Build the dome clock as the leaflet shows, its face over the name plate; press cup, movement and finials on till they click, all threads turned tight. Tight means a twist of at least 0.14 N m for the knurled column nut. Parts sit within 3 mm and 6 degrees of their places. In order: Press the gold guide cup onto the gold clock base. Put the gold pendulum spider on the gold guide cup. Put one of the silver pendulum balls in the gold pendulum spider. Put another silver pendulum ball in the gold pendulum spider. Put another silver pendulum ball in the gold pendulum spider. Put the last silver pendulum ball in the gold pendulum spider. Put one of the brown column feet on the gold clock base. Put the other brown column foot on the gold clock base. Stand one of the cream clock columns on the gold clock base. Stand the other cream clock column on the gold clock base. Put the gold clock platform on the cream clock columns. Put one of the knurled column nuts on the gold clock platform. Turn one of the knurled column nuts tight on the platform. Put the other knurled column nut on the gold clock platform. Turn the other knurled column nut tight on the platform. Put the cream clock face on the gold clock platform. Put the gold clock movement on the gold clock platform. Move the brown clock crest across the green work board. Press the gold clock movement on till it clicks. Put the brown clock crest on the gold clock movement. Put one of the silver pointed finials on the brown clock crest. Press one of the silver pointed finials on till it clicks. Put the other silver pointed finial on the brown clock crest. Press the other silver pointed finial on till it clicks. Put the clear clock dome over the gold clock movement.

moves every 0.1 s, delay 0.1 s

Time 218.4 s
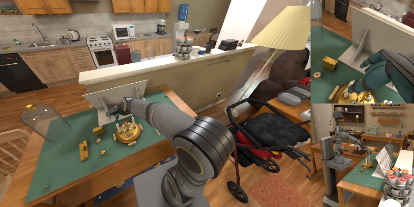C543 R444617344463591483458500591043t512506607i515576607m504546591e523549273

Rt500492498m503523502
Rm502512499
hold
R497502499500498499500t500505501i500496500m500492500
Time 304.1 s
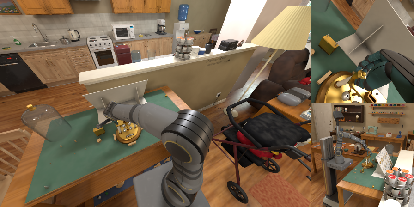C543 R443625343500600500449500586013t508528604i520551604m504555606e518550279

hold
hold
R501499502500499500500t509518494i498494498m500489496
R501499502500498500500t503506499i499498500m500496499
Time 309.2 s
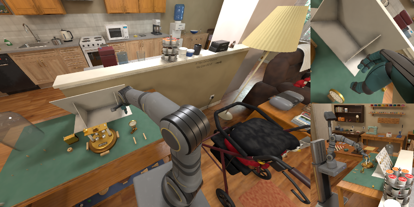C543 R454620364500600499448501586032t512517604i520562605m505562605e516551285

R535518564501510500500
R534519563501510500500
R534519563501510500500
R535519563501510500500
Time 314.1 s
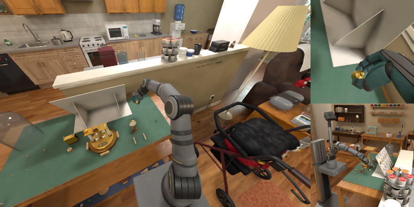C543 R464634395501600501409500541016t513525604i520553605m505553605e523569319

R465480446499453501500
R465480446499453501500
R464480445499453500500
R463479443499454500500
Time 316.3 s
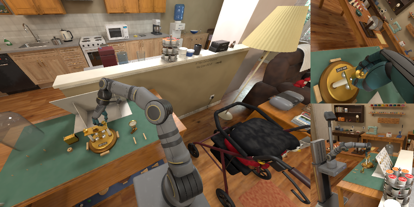C543 R427620339500600501442500419016t513525604i520553605m505553605e505574318

R501503501
R501503500t502508498
R501503500
R500503500
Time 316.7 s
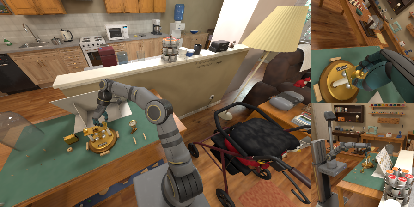C543 R427622339499600501442500419016t513525604i520553605m505553605e505574318

R500503500
R501504500
R501504500
R501504501
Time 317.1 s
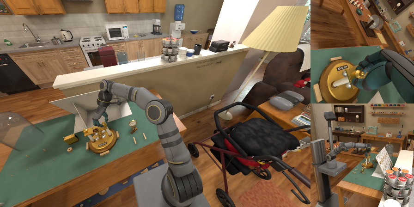C543 R427623339499600501442500419016t514525604i520553605m505553605e505574318

R501503500
R501502500
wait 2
R501500500499503499500t502510497m500497499
R500500500499509499500t502511497i499494499
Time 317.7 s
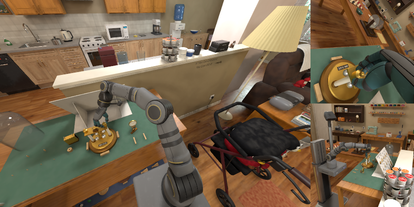C543 R427624339499600501442500419016t513525604i520553605m505553605e505574318

R500499500498528499500
R500499500499547500500m500496499
R501499500500563500500
R502500500500571500500
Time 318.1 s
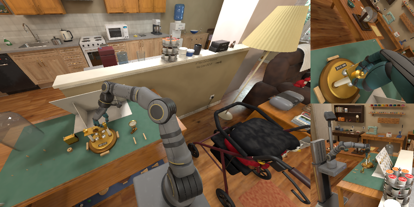C543 R427624339500600500426500433016t513524604i521552605m505553605e509569315

R502500500500574500500
R502501501500575500500
R502500500501571500500
R502500500501566501500
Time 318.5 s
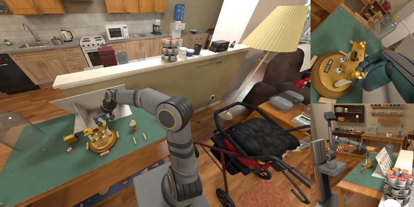C543 R427624339501600500400501504015t513525604i520552605m506553605e515556298

R502500499501562501500e488492460
R501500499501560501500
R501499500501560501500e478501478
R500499500501564500500i498492498
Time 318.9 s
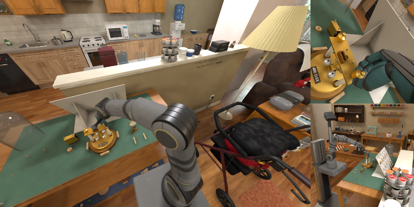C543 R428624339501600499425502567015t513526604i521554606m506554605e512552285

R500499501502569500500
R500499501502573499500
R500499501503575499500
R500499500502575499500
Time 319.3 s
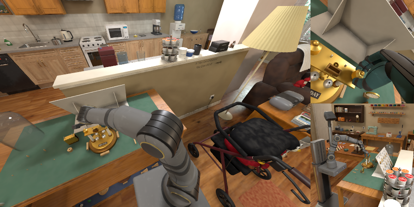C543 R427624339500600498486502599015t513526604i521553606m506553605e502555282

R500499500502572499500t502508498i499495498m500497499
R500500500501555499500t501503500i500499500m500499500
R500500500501534499500t500501500i500501500m500501500
R501500500501512499500t501500500i500502500m500502500
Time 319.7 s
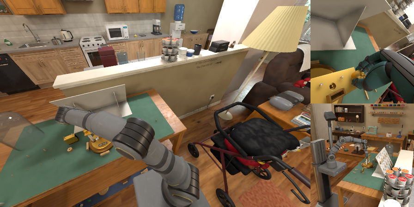C543 R427624339499600500559501581016t513524605i520553606m506553605e486565285

R501500500500496499500t501499500i500503500m500502500
R501500501500474500500t501498500i500503500m500503500
R501499501500455500500t500495500i500506500m500505500
R501499501500441500500
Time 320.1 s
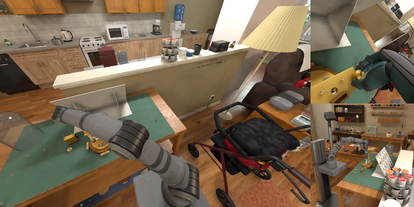C543 R427624339500600500562500578021t513523605i521556606m506556605e485567285

R501499500500434500500t500497500i500503500
R501499499500432500500
R501499499500432500500i499499500
R501499499500433501500
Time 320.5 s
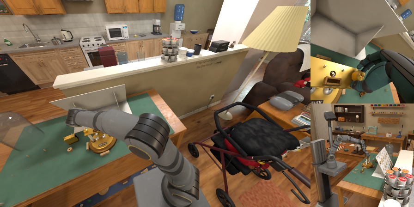C543 R427624339500600500501500600029t513519605i521560606m506560605e499556282

R501499500500434501500
R501499502500437501500
R501498503500441501500
R501498504500443501500e512503524
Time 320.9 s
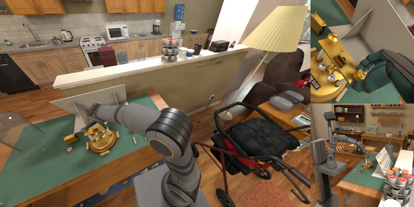C543 R427625338501600499435502576029t513519605i520560606m506560605e510552283

R500498503500441502500
R499498502499437502500
R499497502498434502500
R499497501498432502500
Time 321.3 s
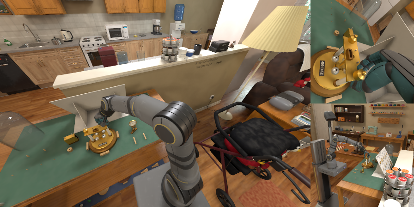C543 R428625339502600501403502524029t513519605i520559606m506560605e513554290

R499497501498431502500
R500498501498431502500t500506500i500494500m500495500
R501499502498431501500
R502500502498439500500t500506500i500493500m500495500
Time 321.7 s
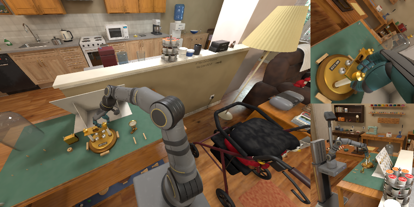C543 R427624339501600501412501453027t513520605i520558606m506559605e509562306

R502500502499458500500t499501500i500493500m500495500
Ri500493500m500495500
Ri500498499m500495500
Rt500505499i500495498m500499499
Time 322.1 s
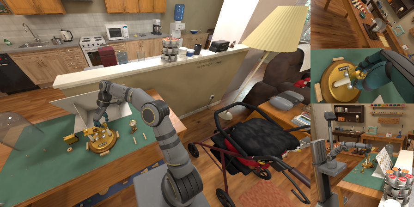C543 R427624339500600501449500414018t513522605i520552607m506553606e501574316

Rt501510498i499494498m500498499
Rt501514497i499492498m500496498
R501500501499502500500t501513496i498491497m499495497
R501500501499506500500
R501500501500522500500
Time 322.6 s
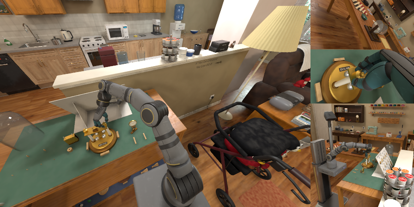C543 R427624339500600500450500413015t513524605i521551606m505552605e500575316

R501499501500541500500m500495498
R501499501500556500500
R501499501500565500500
R501499502500567500500
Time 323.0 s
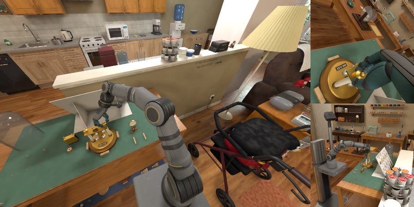C543 R427624339500600500425500434015t513524604i521551606m505552605e506567312

R502499502500568500500
R502499502500567500500
R502499502501565501500
R502499502501562501500
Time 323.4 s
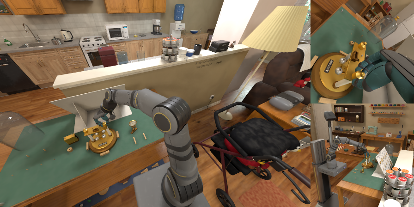C543 R427624339501600499400501501015t512524604i521551606m505552605e513556296

R502499501501559501500e493492463
R502500501500559500500
R502499501501561500500e481500476
R502499501501564500500
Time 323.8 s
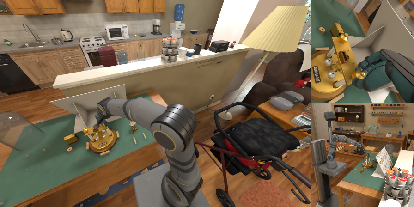C543 R427624339500600499421501562015t513525604i521552606m505553605e512552284

R502499502502567499500
R502499502502569499500
R503499502502569499500
R503499501502569499500
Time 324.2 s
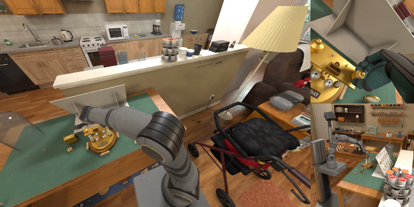C543 R427624339499600498479502598015t513525604i521552606m505552605e503554280

R502499500502569499500
R502499500501563499500t501508498i499494498m500497499
R501499499501546499500t500502500i500499500m501500500
R501499500500526499500t500500499i500501500m500501500
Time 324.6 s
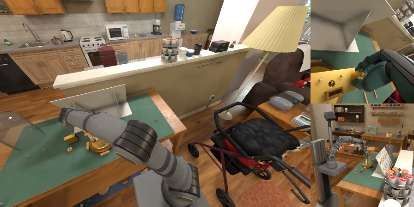C543 R428624339499600500550500586015t513523605i521551606m505551605e488563282

R501499499500507499500t500500499i500502500m500502500
R500500500500491500500t501499500i500503500m499503500
R500500501500470500500t501498500i500503500m500503500
R500500501500452500500t500495500i499508499m500505500
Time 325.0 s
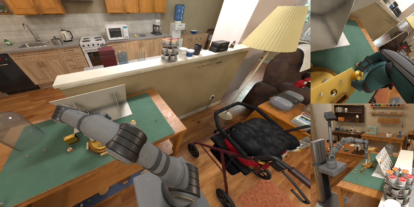C543 R428624339500600500566500575019t513521604i521553606m505553605e483568283

R501499500500439500500t500497500i499506499m500505500
R501499499500433500500t499499500
R501499499500432500500i500501500
R501500499499432500500
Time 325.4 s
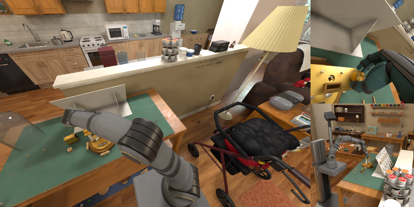C543 R428624339500600500516500599029t513518604i520560605m505559605e495558281

R501499500499433501500
R501499500499434501500
R501498502500437502500e525495514
R501498503501440502500
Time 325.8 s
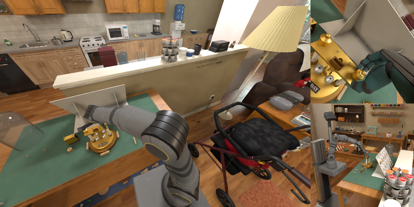C543 R428625338501600499446502584029t513519604i520560605m505559605e508553281

R501498504501441502500e513503529
R500498503500439502500
R499498502499436502500
R499497501498433502500
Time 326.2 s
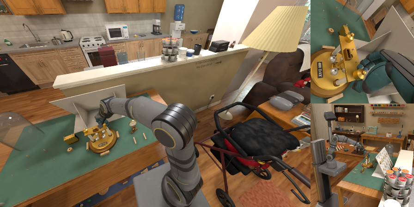C543 R428625339502600501406502535029t513519604i520560605m505559605e512553288

R499497501498431502500
R499497501498431502500t500501500
R500498502498431501500t500505500i500495500m500496500
R501499502498431501500
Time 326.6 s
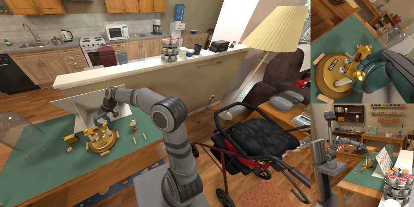C543 R427624339501600501407501464028t513519604i520560605m505559605e510560303

R502500502498444500500t500505500i500495500m500496500
R502501501499464500500t500504500i500495500m500496500
Rt500499500i500495500m500496500
R502500500i499500500m500496500
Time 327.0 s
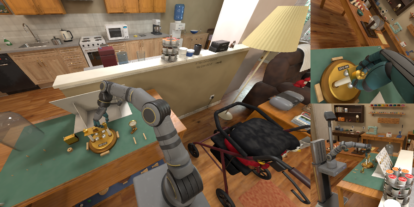C543 R427624339500600500446500416018t513524604i520555605m505555605e501573315

Rt500503499i499499499m501500500
Rt501508498i499497499m500498499
R501500501499501500500t501512497i499494498m500496498
R501499501499504500500t500507499i500496499m500497499
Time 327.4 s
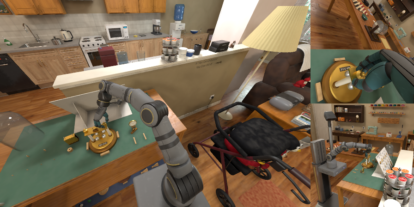C543 R428624339500600500450500413016t513525604i520553605m505554605e500574316

R501499500500510500500
R501499500500527500500m500497499
R501499500500545500500
R501499500500559500500t501507498
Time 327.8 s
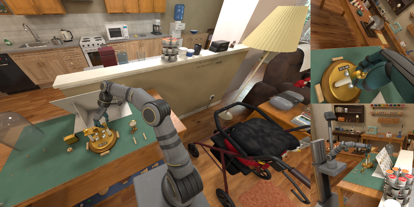C543 R427624339500600500438500421016t512525604i520553605m505554605e502572315

R501499501500566500500
R501500501500568500500t502508498i499496499m500496498
R501500501500568500500t502509498
R501499501501567500500t502510497i499495498m500495498
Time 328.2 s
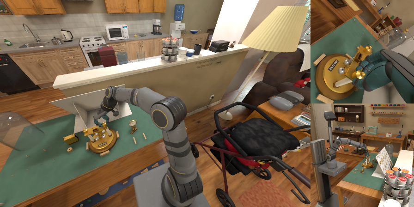C543 R427624339501600500402501479016t512525604i520553605m505554605e511559303

R502499501501566500500
R501499501501564501500e496489458
R501499501501561501500t501508498
R500499501501561501500e484499471
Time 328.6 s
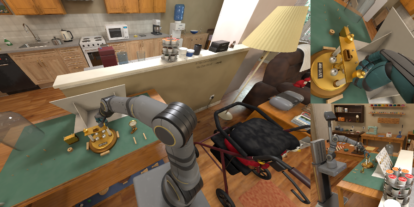C543 R428625339501600499412502548015t513526604i521554605m506554605e513553288

R501499501501563501500
R501499502502567500500
R501498502502569499500
R501498503503569499500
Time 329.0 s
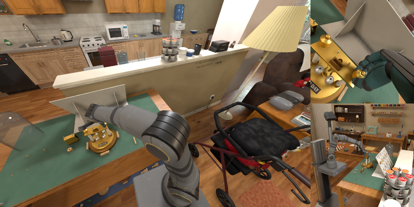C543 R427624339500600498461502592015t513526604i521554605m506554605e507553280

R501498502502569499500
R502499502502569499500
R502499501501568499500i498495499m500497499
R501499501501555499500t500504499i499498500m500499500
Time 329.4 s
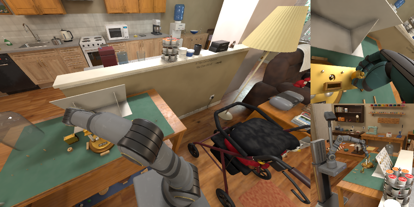C543 R428624339499600499534501594016t513524605i520552605m506552604e493559280

R501500500501536499500t500501500i500501500m500501500
R501500500500516499500t501500500i501502500m500502500
R501500500500501500500t501499500i501503500m500503500
R501500501500481500500t501499500i501503500m500503500
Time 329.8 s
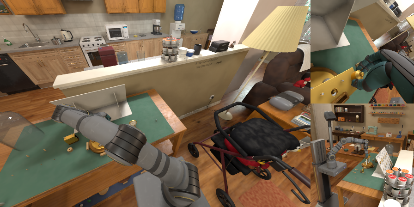C543 R428624339500600500568500574019t513522605i521554605m506554605e482568283

R501500501500460500500t501497499i500504500m500504500
R501499501500444500500i500502500
R501499500500435500500
R501499499500432500500
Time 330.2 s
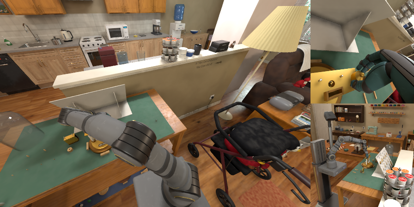C543 R428624340500600500534500594026t514520604i521557605m506558605e489562281

R501500499500431500500i500501500m500501500
R501500499500432500500t499500500i499502500
R501499500499433501500
R501499501500436501500
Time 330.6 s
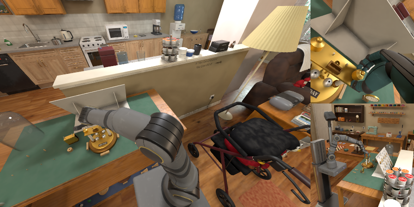C543 R428625339501600499462501592027t513519604i520559605m506559605e504554280

R501498502500439501500e522497519
R501498503501441502500
R500498503500440502500
R499497503499437502500
